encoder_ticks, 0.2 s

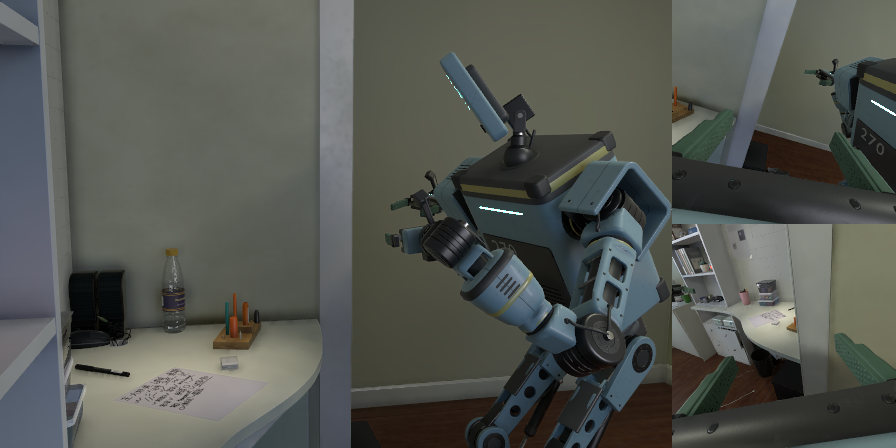R joints -10 13 101 141 -50 82 -40, 186 -442 310, 92 35 -17, 37 -93 8, 110. L joints 69 30 -18 105 -57 79 -40, 457 101 321, -21 -97 -7, -97 20 13, 110. Torso joints 379. Base. Camera 1074 1219 506, -36 -92 -13, -93 36 0
1938,2194,3201,3649,1477,2980,1594,110,2830,2394,1842,3246,1396,2943,1588,110,379,0,0,2048

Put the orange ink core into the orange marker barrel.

1937,2195,3200,3650,1475,2979,1596,110,2831,2393,1841,3243,1396,2944,1587,110,379,30,25,1984
